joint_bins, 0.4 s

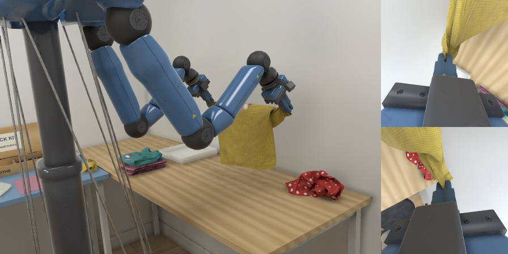R joints -11 24 108 2 -92 -92, 657 -97 1154, 63 15 -76, 74 18 65, 4. L joints 11 12 128 -2 -100 -88, 559 317 1154, 62 16 -77, -74 -19 -64, 3. Torso joints 791. Base. Camera -156 -1099 1368, 39 90 -20, 91 -41 -7

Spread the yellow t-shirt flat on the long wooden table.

117 142 110 119 146 138 4 150 146 108 146 145 111 0 128 128 128 128
